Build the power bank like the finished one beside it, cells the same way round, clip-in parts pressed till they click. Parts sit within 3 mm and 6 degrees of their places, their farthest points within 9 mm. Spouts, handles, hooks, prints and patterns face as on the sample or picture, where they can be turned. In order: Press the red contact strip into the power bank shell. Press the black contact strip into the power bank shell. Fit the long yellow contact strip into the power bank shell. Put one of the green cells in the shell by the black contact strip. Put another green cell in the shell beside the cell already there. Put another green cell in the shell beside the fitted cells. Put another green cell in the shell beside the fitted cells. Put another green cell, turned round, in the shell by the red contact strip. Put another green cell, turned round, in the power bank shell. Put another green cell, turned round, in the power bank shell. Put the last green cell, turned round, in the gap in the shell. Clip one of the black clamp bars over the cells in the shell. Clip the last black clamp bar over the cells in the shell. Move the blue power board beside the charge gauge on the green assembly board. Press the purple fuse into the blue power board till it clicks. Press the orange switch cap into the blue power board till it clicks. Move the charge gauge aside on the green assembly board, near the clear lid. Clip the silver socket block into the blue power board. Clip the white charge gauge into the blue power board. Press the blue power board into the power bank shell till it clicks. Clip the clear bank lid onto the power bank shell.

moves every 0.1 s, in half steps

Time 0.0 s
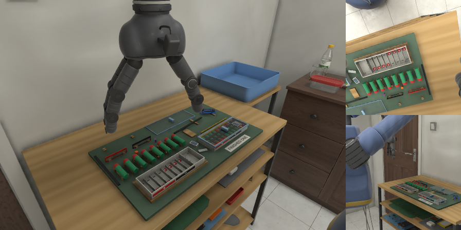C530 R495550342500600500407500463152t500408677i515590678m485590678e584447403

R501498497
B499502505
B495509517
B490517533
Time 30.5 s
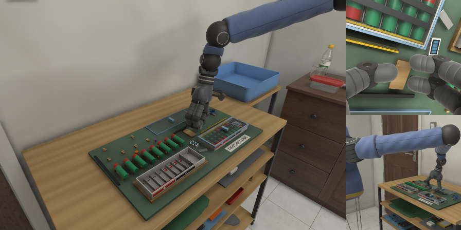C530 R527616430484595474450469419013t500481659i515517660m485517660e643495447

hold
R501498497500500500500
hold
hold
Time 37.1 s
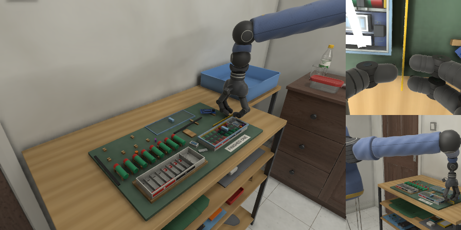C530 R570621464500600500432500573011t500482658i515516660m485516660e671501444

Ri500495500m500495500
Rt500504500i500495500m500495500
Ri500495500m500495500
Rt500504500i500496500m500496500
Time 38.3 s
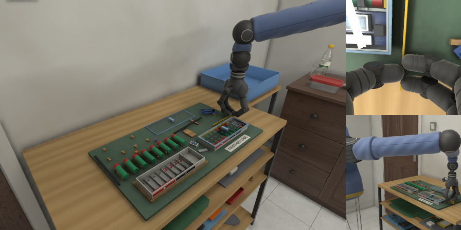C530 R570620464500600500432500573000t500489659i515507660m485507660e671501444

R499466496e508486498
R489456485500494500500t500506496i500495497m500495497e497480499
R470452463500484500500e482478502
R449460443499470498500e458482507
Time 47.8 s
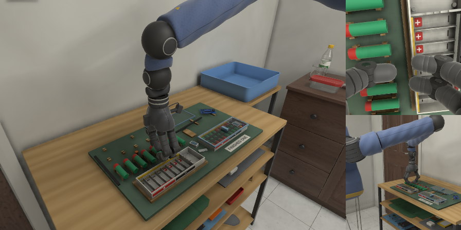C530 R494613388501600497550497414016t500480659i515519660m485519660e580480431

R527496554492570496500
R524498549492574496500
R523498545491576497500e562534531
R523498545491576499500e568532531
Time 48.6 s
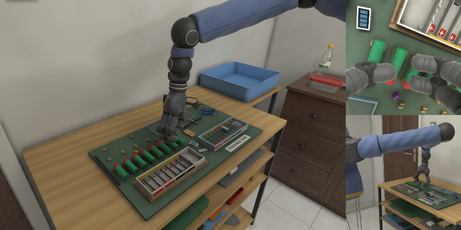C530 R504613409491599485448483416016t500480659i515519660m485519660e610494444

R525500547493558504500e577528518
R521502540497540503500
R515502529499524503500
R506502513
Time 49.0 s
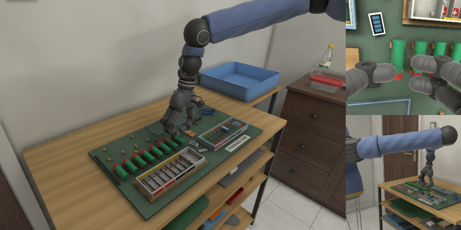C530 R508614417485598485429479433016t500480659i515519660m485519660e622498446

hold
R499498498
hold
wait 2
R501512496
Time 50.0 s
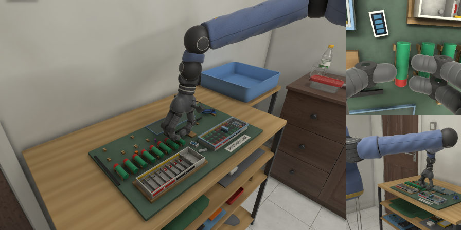C530 R508620417485598485429479433016t500480659i515519660m485519660e622501447

R501510496
hold
hold
hold
Rt500504500i500496500m500496500
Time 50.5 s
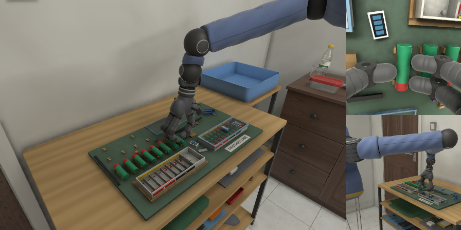C530 R508621417485598485429479433016t500480659i515519660m485519660e622502447

Rt500505500i500495500m500495500
Rt500505500i500495500m500495500
Rt500499499i500495500m500499500
Rt500501498i500499499m500499499
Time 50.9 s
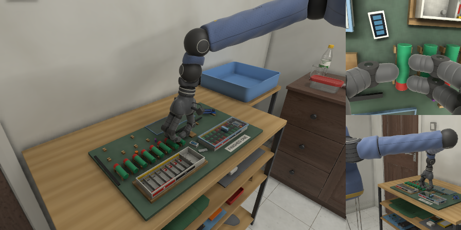C530 R508621417485598485429479433010t500482660i515515661m485515661e622502447

Rt500503497i500498498m500497498
Rt500505497i500497497m500497498
Ri500497498
Rt500505498i500496498m500496498
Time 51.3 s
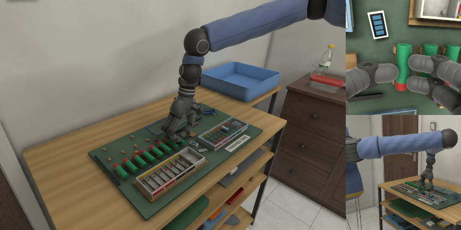C530 R508621417485598485429479433010t500482659i515515660m485515660e622502447

R499494498
R501488497
R500476494502502499500
R502466485505502496500e488476495
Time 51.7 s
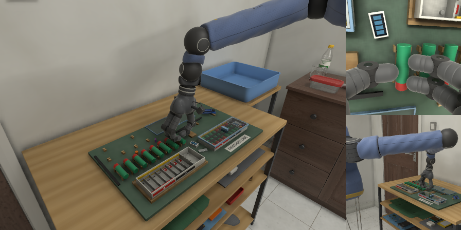C530 R508619417485598486429479433010t500482659i515515660m485515660e622501447

R503464455512500486500e443458486
R505470429521500474500e399456477
R505482417528500468500e368466468
R505490421530500468500e355474457
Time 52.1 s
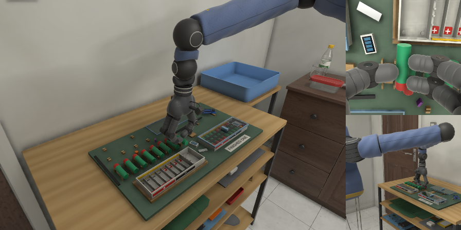C530 R509614406499600499427498432010t500482659i515515660m485515660e605493442

R506496425530500468500e350476448
R508496424528500468500e349476438
R510498424525500471500e354474428
R507502435518500478500e382466432
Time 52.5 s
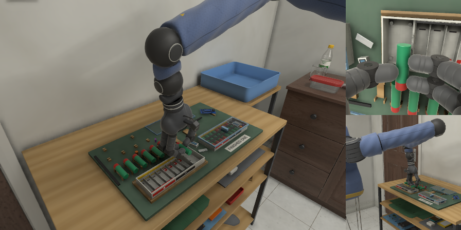C530 R512614391519597518429526434010t500482659i515515660m485515660e576487431

R504504453512500486500e415460441
R504502474e456474466
hold
R501498497500500500500
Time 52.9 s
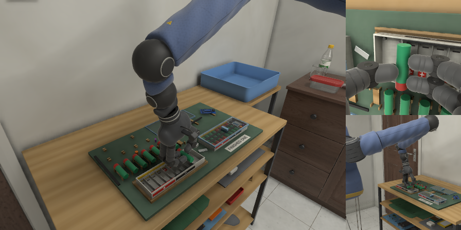C530 R512614385525594523431534436010t500482659i515515660m485515660e565481422

hold
R499500496
R499506496e492502494
R499516496500498500500e489496491
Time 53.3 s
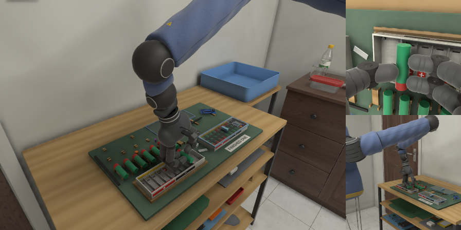C530 R512615385525594523431534436010t500482659i515515660m485515660e564481422

R499518498e488492489
R499516498e488492489
R499512498e488490487
R501508497e490488488
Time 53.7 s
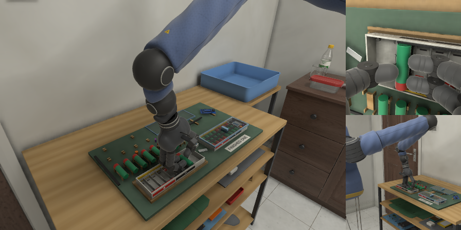C530 R512619385525594523432534435010t500482659i515515660m485515660e561478419

hold
hold
hold
hold
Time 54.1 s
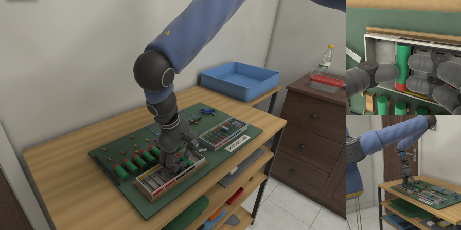C530 R512620385525594523432534435010t500482659i515515660m485515660e561477418

Rt500504498i500497499m500497499
Rt500502499i500499499m500499499e496494495
Rt500499500i500501500m500501500e495486491
R499496498t500498500i500502500m500502500
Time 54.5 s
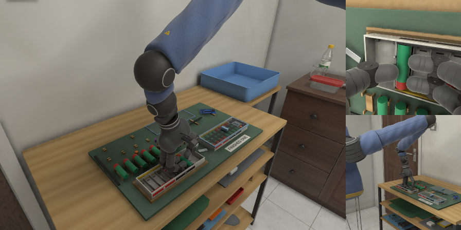C530 R512620385525594523432534435011t500482659i515515660m485515660e560475417

Rt500497500i500503500m500503500
Rt500498500
hold
R499494498
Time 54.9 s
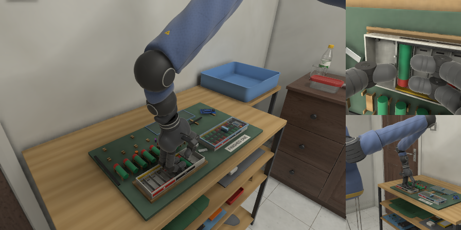C530 R512620385525594523432534435016t500480659i515518660m485518660e560475417

R499490496
R499480498
R497470505499500503500
R490468528489500512500e563484535
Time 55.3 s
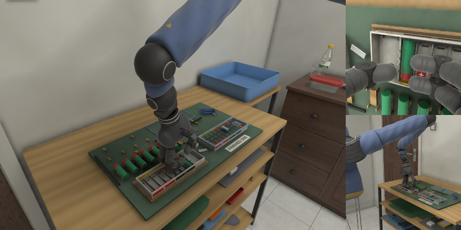C530 R511616386523595522431532435016t500480659i515518660m485518660e562472417

R482476550479500521500e608496565
R480486563473502529500e636516579
R479494561470502532500e644532579
R479496559468500533500
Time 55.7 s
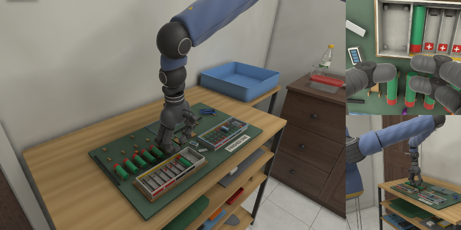C530 R507614397507600506427509432016t500480659i515518660m485518660e586474431

R475496562470500532500
R477500562474500531500
R482504550482500522500
R487504531490500514500
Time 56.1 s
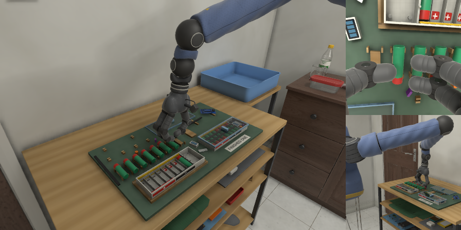C530 R502614410487598487429481433016t500480659i515518660m485518660e609483441

R492502513
hold
hold
R501498497
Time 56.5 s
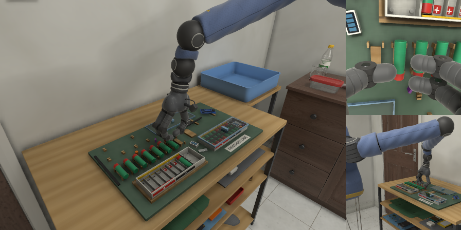C530 R501614411485598486429479433016t500480659i515518660m485518660e612485442

hold
hold
R501500497
hold
hold
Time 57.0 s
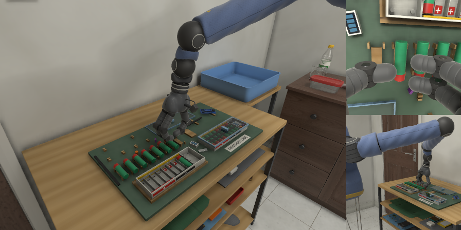C530 R501615411485598486429479433016t500480659i515518660m485518660e612485442

hold
R499508496e494504500
R499518496
R499524496
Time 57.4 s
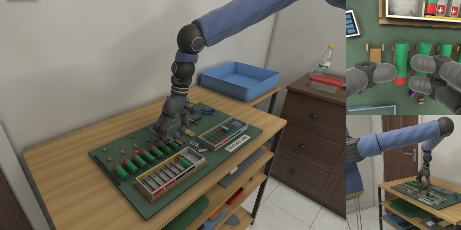C530 R501618411485598486429480433016t500480659i515518660m485518660e611486442

R499522496
R499516496
R499508498
R499502498
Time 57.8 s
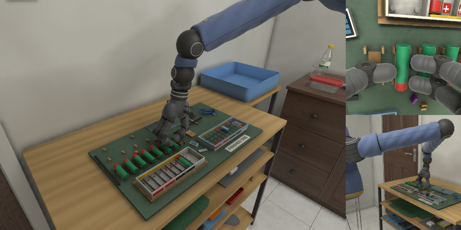C530 R501621411485598486429479433016t500480659i515518660m485518660e610488442

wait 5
R501496497
hold
hold
R499496496
hold
